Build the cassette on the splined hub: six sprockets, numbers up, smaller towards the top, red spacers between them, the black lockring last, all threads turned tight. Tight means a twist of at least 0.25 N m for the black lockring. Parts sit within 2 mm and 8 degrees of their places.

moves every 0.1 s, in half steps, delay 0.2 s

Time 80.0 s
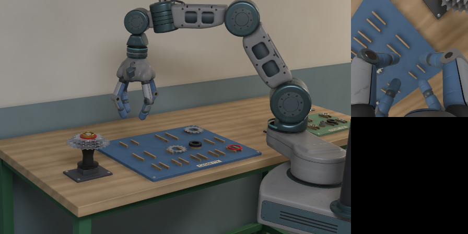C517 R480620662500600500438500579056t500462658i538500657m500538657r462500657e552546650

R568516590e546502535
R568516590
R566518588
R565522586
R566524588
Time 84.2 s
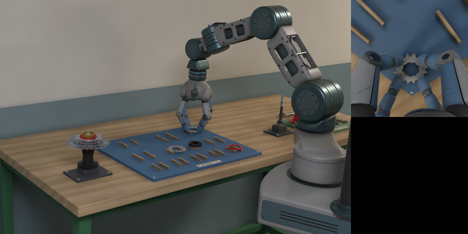C517 R526646721500600500438500579046t500470657i533500658m500535658r469500658e575552676

R454456438
R446456428
R441460422
R440464421
R440466419
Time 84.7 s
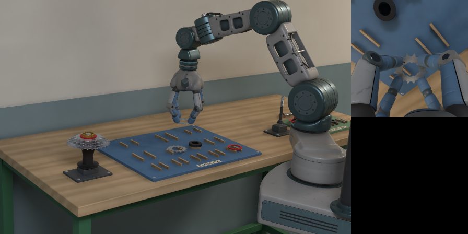C517 R516635708500600501438499579046t500470657i533500658m500535658r469500658e572547669

R440470419
R438472419e468504474
R438474419
R440478419498502500500
R438480417
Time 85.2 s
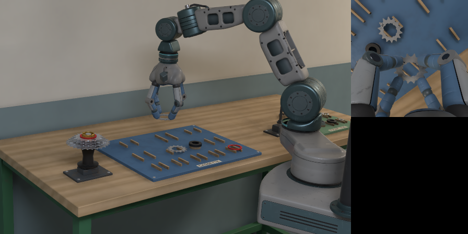C517 R499626687500600501438500579046t500470657i533500658m500535658r469500658e565545660

R438480419
R438480419
R438484417
R438486417
R438486417
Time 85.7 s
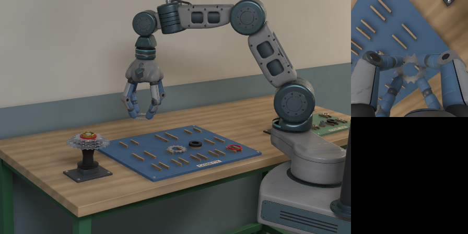C517 R483621665500600500439500579046t500470657i533500658m500535658r469500658e553546652

R438488417
R436490417e440522459
R438494417e438528458
R442498420
R446502428
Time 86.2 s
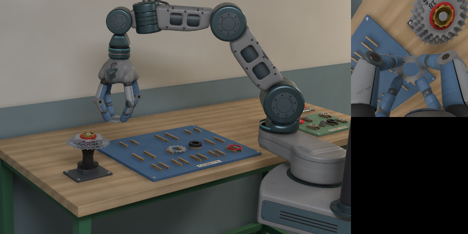C517 R466617643500600500439500579046t500470657i533500658m500535658r469500658e538550641

R455506440
R466508454
R477510470
R486512482
hold
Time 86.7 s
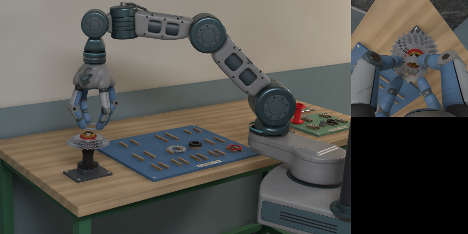C517 R452618625500600500439500579046t500470657i533500658m500535658r469500658e524556631

hold
hold
R500500500
hold
R500504500
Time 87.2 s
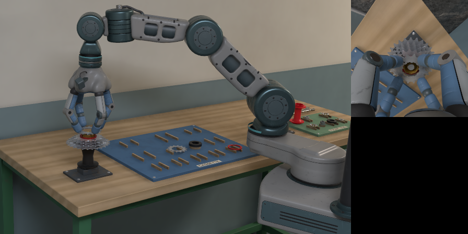C517 R450620623500600500439500579046t500470657i533500658m500535658r469500658e523557629

R500506500500502500500
R500508500
R500508500
R500508500
R500508502
R500508500
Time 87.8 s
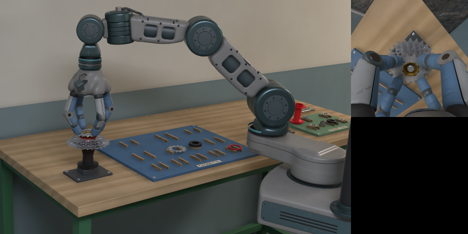C517 R450621623500600500440500580046t500470657i533500658m500535658r469500658e522557629

R500506500
hold
hold
Ri488500496
R500498500t500504498i492500497m500491497r507500497
